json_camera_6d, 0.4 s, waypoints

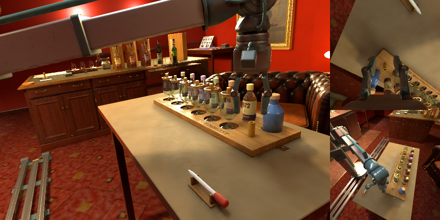R 196 -7 496, 10 94 32, -92 -3 38, 45. Base. Camera 309, -9 -95 -31
{"arm": {"position": [0.196, -0.007, 0.496], "rotation": [-0.369, 0.331, -0.869, -0.924, -0.032, 0.380], "gripper": 0.045}, "base": [0.000, 0.000, 0.000]}

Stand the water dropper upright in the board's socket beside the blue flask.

{"arm": {"position": [0.139, 0.068, 0.424], "rotation": [0.109, 0.305, -0.946, -0.990, 0.120, -0.075], "gripper": 0.045}, "base": [0.000, 0.000, 0.000]}
